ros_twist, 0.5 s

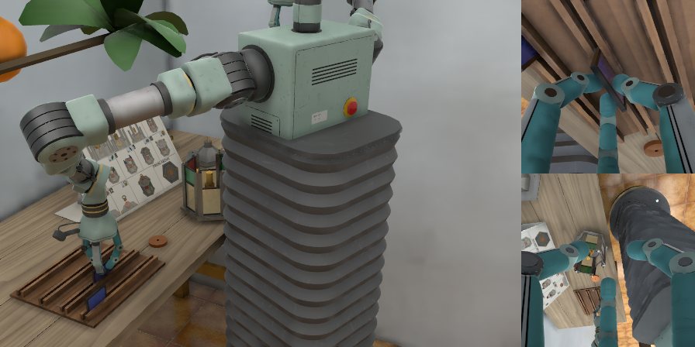R 342 -237 509, 0 0 -100, -95 32 0, 44, tips 0 -30 147, 26 15 147, -26 15 146. L 245 449 57, 0 0 -100, 92 38 0, 13, tips 0 14 147, 13 -7 147, -13 -7 147. Base. Camera -863 939 854, 67 -61 -43, -67 -74 1

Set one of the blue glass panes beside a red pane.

right_twist: {linear: {x: 0.000, y: -0.001, z: 0.000}, angular: {x: 0.00, y: 0.00, z: 0.00}}
right_gripper: {position: 0.044}
right_thumb: {thumb_x: 0.000, thumb_y: 0.000, thumb_z: 0.000}
right_index: {index_x: 0.000, index_y: 0.000, index_z: 0.000}
right_middle: {middle_x: 0.000, middle_y: 0.000, middle_z: 0.000}
left_twist: {linear: {x: -0.002, y: 0.000, z: 0.001}, angular: {x: 0.00, y: 0.00, z: 0.00}}
left_gripper: {position: 0.004}
left_thumb: {thumb_x: 0.000, thumb_y: 0.003, thumb_z: -0.001}
left_index: {index_x: 0.002, index_y: 0.000, index_z: -0.001}
left_middle: {middle_x: 0.011, middle_y: 0.006, middle_z: -0.001}
cmd_vel: {linear: {x: 0.000, y: 0.000}, angular: {z: 0.000}}
